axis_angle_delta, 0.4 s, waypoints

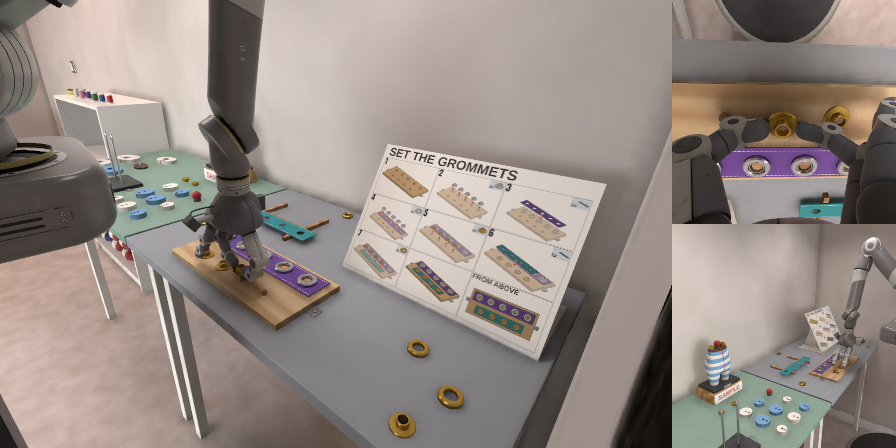R 367 59 40, -1 4 -100, -11 99 4, 28, tips 0 -28 158, 30 113 167, 0 23 160, -30 111 167. Camera 108 -553 435, 59 70 -41, 77 -64 1

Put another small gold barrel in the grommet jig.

position: 0.2 0.1 -1.4; rotation: 0.05 -0.03 -1.00 0.5; gripper: 1.3; thumb: 0.0 0.2 -0.1; index: 0.0 0.5 -0.4; middle: 0.0 -0.3 -0.1; ring: 0.0 0.1 -0.1
